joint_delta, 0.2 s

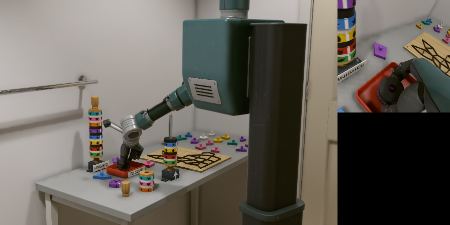R joints 68 8 -111 47 39 -57 129, 712 -63 40, 25 17 -95, 63 -78 3, 47, tips 15 15 124, 24 78 125, 7 76 125, -10 43 56, -22 42 51. Torso joints 781. Base. Camera -722 771 557, 79 -58 -18, -59 -81 0

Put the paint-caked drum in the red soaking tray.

R476480503450492524495485t501516497i499491499m500491498r500500500l501499500 B500500500
